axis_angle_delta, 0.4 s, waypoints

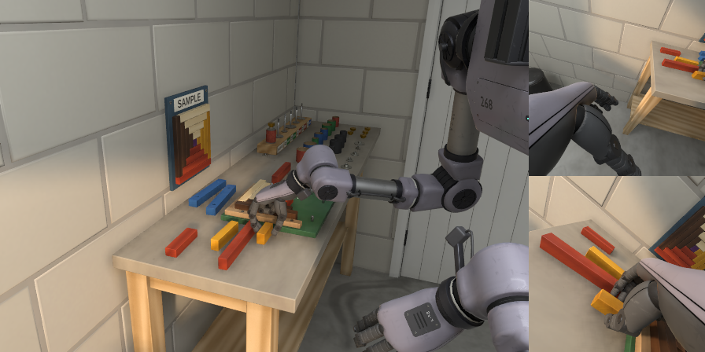R 411 -367 870, 9 -4 -99, 91 -39 10, 29, tips 15 25 124, 22 69 125, 5 68 125, -11 40 66, -27 37 59. L 236 68 930, -19 -63 -75, -96 -5 29, 96, tips 15 12 123, 26 -105 124, 5 -106 125, -16 -106 122, -40 -102 103. Base. Camera 488 609 1387, -7 -93 -36, -100 6 2

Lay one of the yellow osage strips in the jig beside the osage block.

right position: 0.1 0.0 0.0; gripper: 1.8; thumb: 0.0 0.5 0.0; index: -0.1 -0.6 0.0; middle: 0.0 -0.4 0.0; ring: 0.0 0.0 0.0; little: 0.0 0.0 0.0
left position: 0.0 0.0 0.0; rotation: 0.34 -0.79 -0.50 0.4
base: 0.0 0.0 0.0
